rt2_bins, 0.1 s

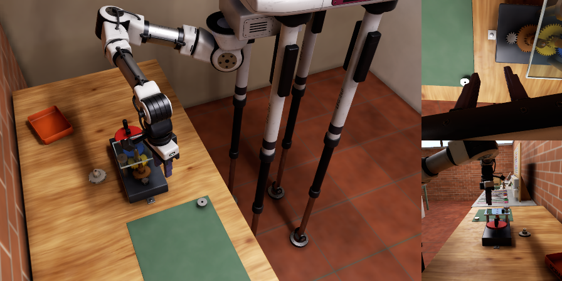R 519 296 985, 1 1 -100, 39 -92 0, 41. Base. Camera 592 1016 1850, -20 -66 -73, -96 28 1

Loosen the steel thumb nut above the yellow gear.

0 139 120 132 128 128 86 159 128 128 128
